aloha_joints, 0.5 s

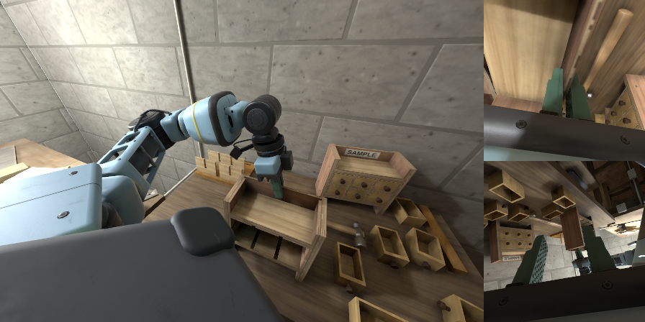R joints 97 70 -46 85 130 -102 -67, 467 -378 1097, -6 74 -66, -100 -8 0, 44. L joints 114 69 -71 126 100 -86 -2, 423 264 1021, 15 -26 -95, 86 50 0, 6. Torso joints 407. Base. Head 55 35. Camera 164 72 1330, 48 67 -57, 82 -58 0
[1.985, 1.209, -1.237, 2.197, 1.742, -1.507, -0.036, 0.05, 1.695, 1.217, -0.806, 1.487, 2.265, -1.776, -1.174, 0.40, 0.407, 0.000, 0.000, 0.000, 0.953, 0.603]

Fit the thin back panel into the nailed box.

[1.973, 1.213, -1.240, 2.202, 1.730, -1.498, -0.037, 0.19, 1.695, 1.216, -0.806, 1.487, 2.265, -1.776, -1.174, 0.40, 0.407, 0.000, 0.000, 0.000, 0.952, 0.603]
